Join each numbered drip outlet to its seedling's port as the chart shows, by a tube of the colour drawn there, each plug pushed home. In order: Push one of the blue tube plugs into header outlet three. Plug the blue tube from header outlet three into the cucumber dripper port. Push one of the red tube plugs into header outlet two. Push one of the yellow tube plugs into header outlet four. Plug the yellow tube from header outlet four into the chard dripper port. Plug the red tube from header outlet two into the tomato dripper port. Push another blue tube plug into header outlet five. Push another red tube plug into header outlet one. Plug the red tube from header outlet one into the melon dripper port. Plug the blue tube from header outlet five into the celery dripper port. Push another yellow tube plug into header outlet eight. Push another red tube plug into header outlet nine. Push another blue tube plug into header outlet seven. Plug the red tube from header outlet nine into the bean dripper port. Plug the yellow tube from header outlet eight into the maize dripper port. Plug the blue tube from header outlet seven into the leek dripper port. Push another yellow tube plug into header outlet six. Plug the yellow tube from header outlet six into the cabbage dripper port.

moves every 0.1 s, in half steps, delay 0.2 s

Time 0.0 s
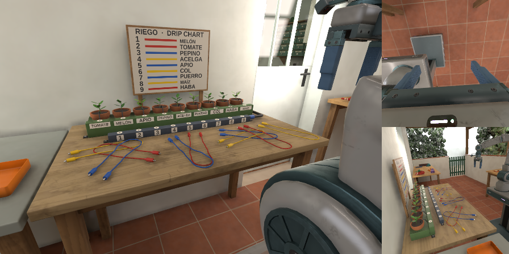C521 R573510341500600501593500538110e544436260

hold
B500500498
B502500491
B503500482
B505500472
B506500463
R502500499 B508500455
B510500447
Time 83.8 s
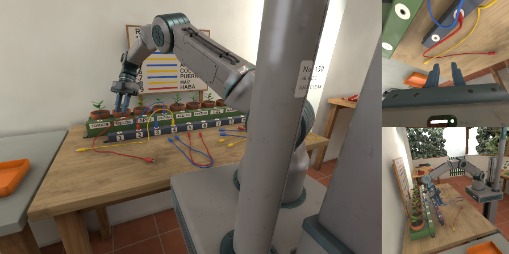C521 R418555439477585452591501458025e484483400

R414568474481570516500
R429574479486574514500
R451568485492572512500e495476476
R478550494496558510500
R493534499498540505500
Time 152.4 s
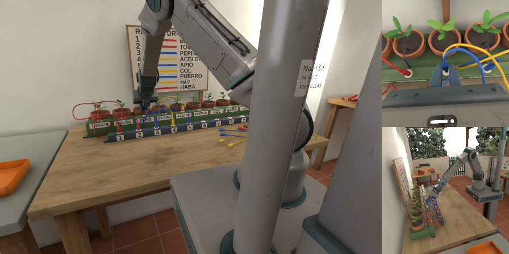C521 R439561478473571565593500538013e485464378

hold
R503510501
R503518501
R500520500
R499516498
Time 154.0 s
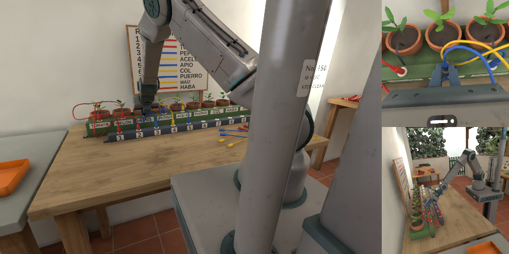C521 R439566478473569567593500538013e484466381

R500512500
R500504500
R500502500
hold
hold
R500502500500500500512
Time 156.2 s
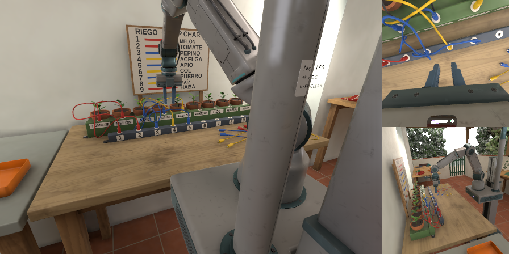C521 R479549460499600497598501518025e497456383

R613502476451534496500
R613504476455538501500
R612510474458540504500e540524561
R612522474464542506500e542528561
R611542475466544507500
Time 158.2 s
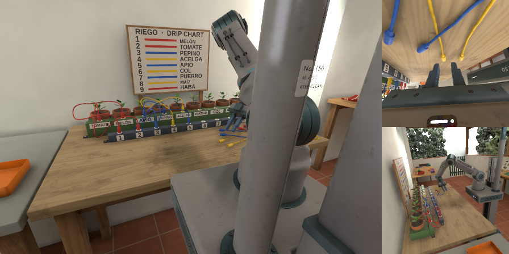C521 R543576444445571456564501423025e530477422

R491528441
R493528445e488500498
R495528461
R498526479
R499520492
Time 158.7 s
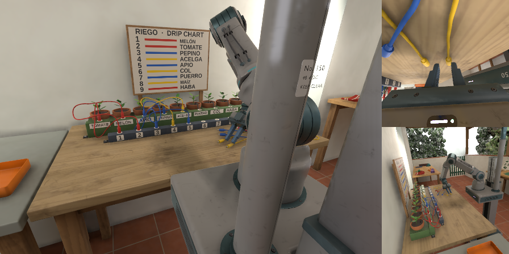C521 R541584429445571456564501423025e527476420

R499512498
R500506500
hold
hold
R500504500
R500500500500500500475
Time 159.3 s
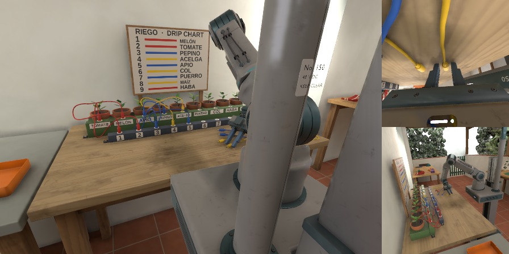C521 R541586428445571455564501423024e527477421

hold
hold
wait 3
R500498500
R497490499501500497500
R497474499506500493500
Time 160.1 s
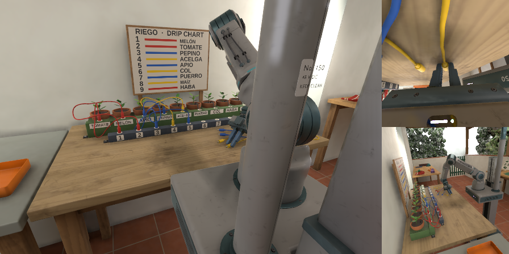C521 R541586428445571455564501423013e527477421

R505446507518498480500
R516418517531496464500e455402400
R532404532541494451500e450392371
R545404547547492446500e461406367
R555410562547490446500
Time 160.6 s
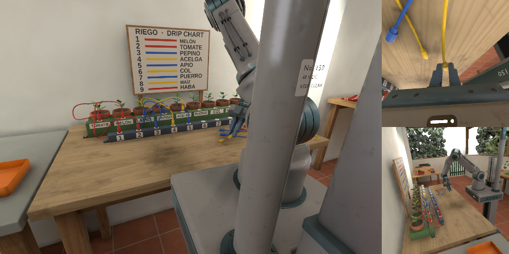C521 R544571431464589471565501424013e520459402

R557418572546488449500
R557432587544488454500
R552444597543486457500
R544456609540484460500
R536468615540482465500e471518514
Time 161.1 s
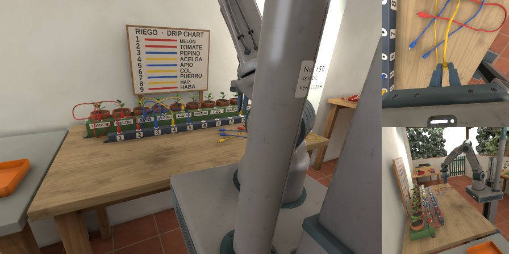C521 R556552448503600505572502431013e515447382

R528482622537480470500
R520496624536478472500
R503512624533478476500
R485528618530476479500
R468550608528474484500
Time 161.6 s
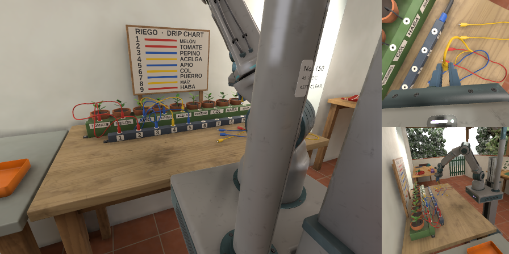C521 R564547478526588539583501444013e511451386

R461566589525472488500
R470576560520472492500
R483576533515474494500
R493566514512476497500e612506541
R494550502508480499500e588510531
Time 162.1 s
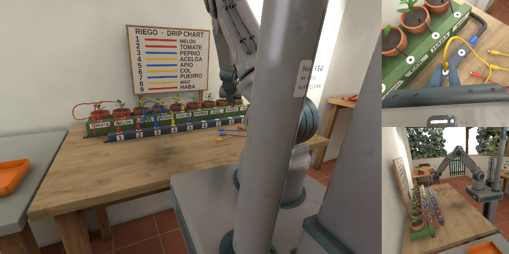C521 R556563500523574563594499466013e527457403

R495534498504486500500
R501516497
R502506499500496500500
R500502500500498500500
hold
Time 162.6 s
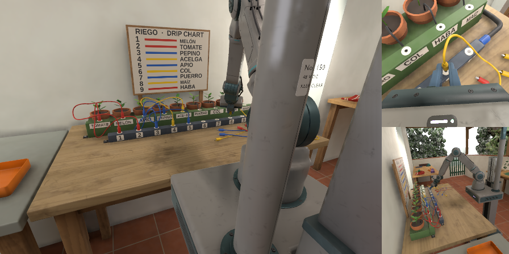C521 R556571501517571568597500476013e539459408

R500500500
hold
hold
R500506500
R500516500500498500500
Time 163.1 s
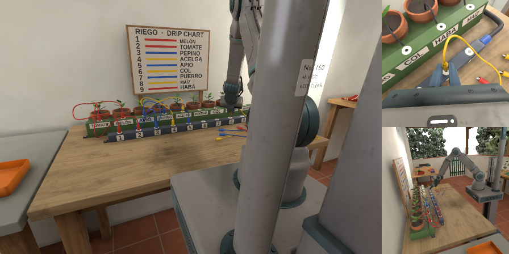C521 R556571501517571569597500476013e540459408

R500520500
R500518500
R500510500
R500508500
hold
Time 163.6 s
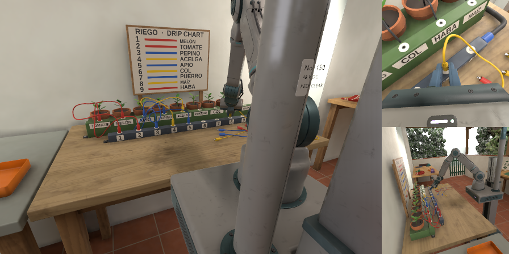C521 R556574501516571569597500477013e541460410

hold
R500514500
R501522502
R502526504
R502528504
hold
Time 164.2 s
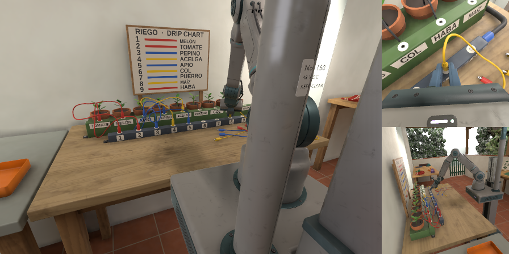C521 R556575501516570570597500477013e542462411

hold
R501512502
R500504500
R500502500
hold
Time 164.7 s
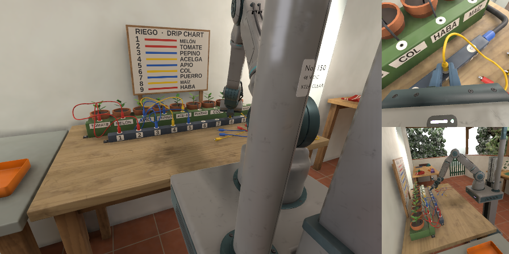C521 R556576501516570570597500477013e542462411

hold
R500502500500500500512
hold
hold
hold
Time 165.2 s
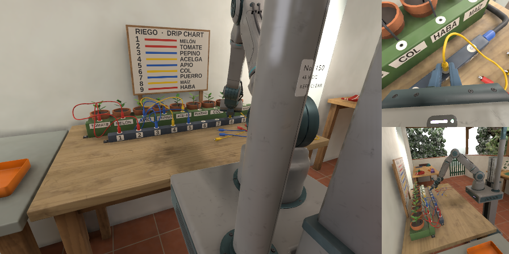C521 R556576501516570569597500477025e542462411

R498494496
R497484488
R495466476494500502500
R496448463486502503500
R502444458473506507500
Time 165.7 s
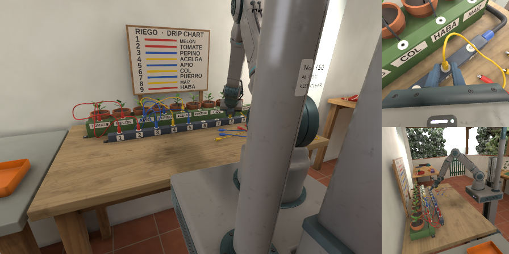C521 R556574499516571569597500477025e542460410

R509450458459512510500
R514462464452516515500
R516478476453520517500
R525494481453524517500
R526500485453528517500
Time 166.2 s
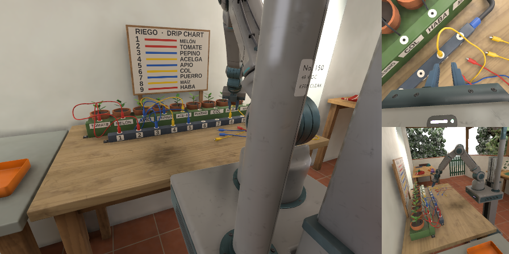C521 R558561489512591540594501467025e527454400

R526500485456530520500
R526500485461534522500
R526502485466536522500
R522502485469538524500
R522502485471542525500
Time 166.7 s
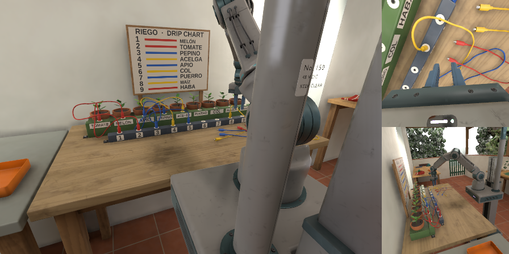C521 R564561485500600502581501442025e530465412

R524500486475546528500
R524500486479550528500
R524500484483552526500
R524500484487554527500
R524500486489558526500
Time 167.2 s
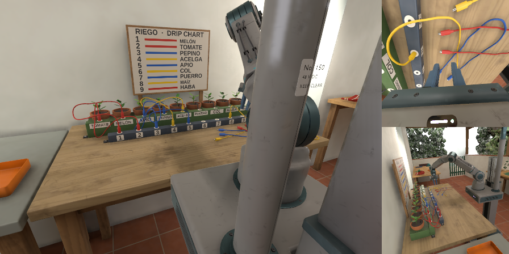C521 R570562481473595486550501413025e543472420

R526500485493562525500
R524500486496566523500
R524500484500568522500e525480481
R524500484502572521500
R523508487505576517500
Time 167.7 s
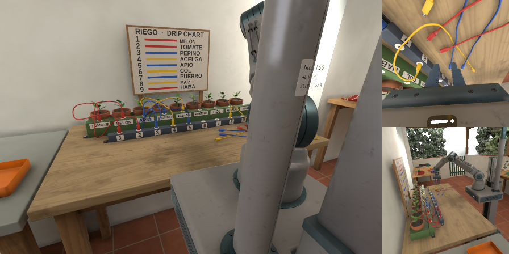C521 R576562478451587501501501400025e552471419

R523520487506578515500
R521538487506580510500
R516554491506582509500e490484487
R510554492507574506500e484490493
R505544496505558502500
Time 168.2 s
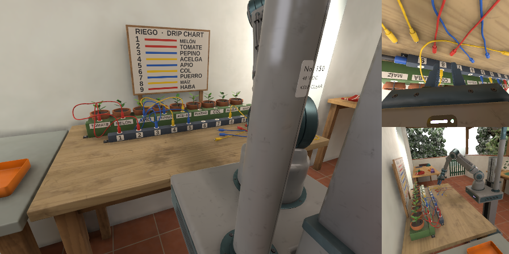C521 R582569474456578544430501428025e555463412

R503524497503536501500
R502510499500516500500
hold
hold
hold
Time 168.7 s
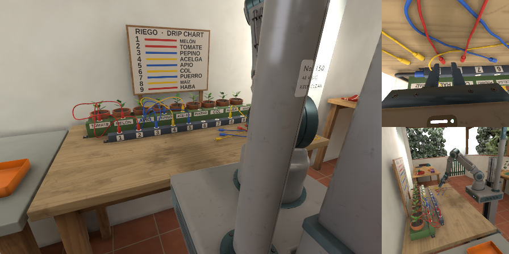C521 R583575473470576557412501452025e553463411

R481508506
R460518512500502500500
R446526515
R444526516500502500500
R444528516
R446528515500502500500
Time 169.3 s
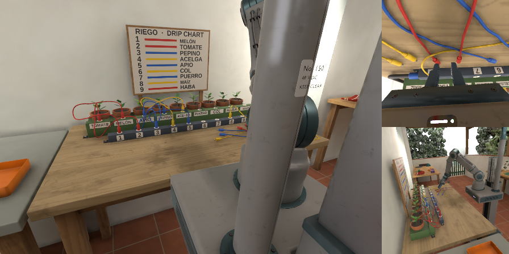C521 R575579476470576557412501453025e548464413

R463528511
R480526504
R494520500
R498512501
hold
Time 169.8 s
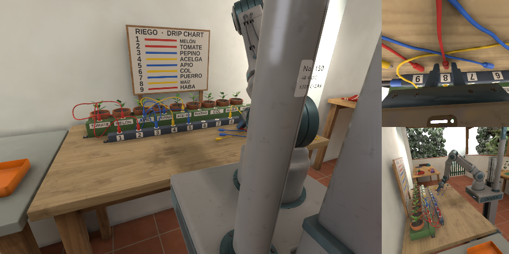C521 R565586479471576557411501454025e544468416

hold
R498504501
R498502501499500498475
hold
R503502503
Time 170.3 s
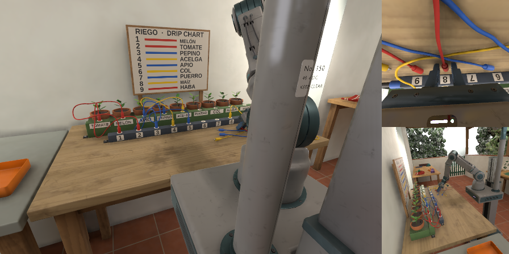C521 R565586478470576557412501453013e544468416

hold
R501500502
R501496502500498500500
R499488503497494499500
R499470503491482495500
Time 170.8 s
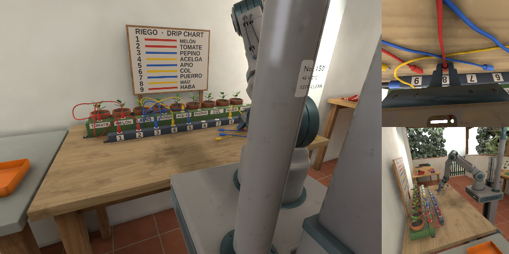C521 R565586479471576557411501454012e544467416

R501450502485468489500e490478480
R508438499478454483500e484480481
R515436494477448479500e480486487
R524436490475446476500
R529436491479446474500
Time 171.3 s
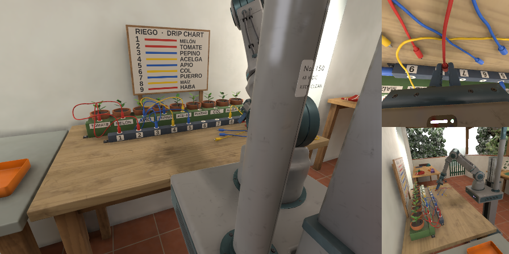C521 R566575479465585539427502432012e542463412

R530438494482446471500
R534442499484446470500
R535446512487446468500
R536450524491446467500
R533456538493446466500
